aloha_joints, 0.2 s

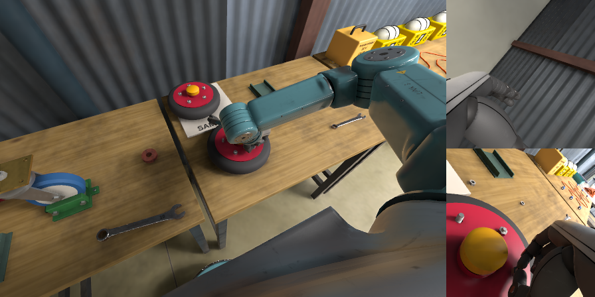R joints 85 45 -104 120 54 -108 152, 411 -270 55, 0 0 -100, 29 -96 0, 0, tips 16 39 105, 19 56 107, 7 43 70. L joints 32 99 21 133 34 -80 145, 434 438 631, 100 -9 2, -8 -96 -26, 96, tips 15 12 123, 21 -106 124, 4 -106 125. Torso joints 308. Base. Head -25 54. Camera 134 -31 534, 53 -25 -81, -42 -91 0
[0.558, 1.727, 0.364, 2.320, 0.597, -1.392, 2.527, 1.00, 0.015, 0.012, 0.123, 0.021, -0.106, 0.124, 0.004, -0.106, 0.125, 1.483, 0.778, -1.820, 2.102, 0.938, -1.889, 2.660, 0.00, 0.016, 0.039, 0.105, 0.019, 0.056, 0.107, 0.007, 0.043, 0.070, 0.308, 0.000, 0.000, 0.000, -0.438, 0.941]

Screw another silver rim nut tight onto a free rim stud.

[0.562, 1.722, 0.364, 2.321, 0.597, -1.393, 2.522, 1.00, 0.015, 0.012, 0.123, 0.021, -0.106, 0.124, 0.004, -0.106, 0.125, 1.446, 0.734, -1.753, 2.018, 1.046, -1.963, 2.812, 0.00, 0.017, 0.040, 0.104, 0.019, 0.055, 0.106, 0.007, 0.043, 0.071, 0.308, 0.000, 0.000, 0.000, -0.438, 0.941]
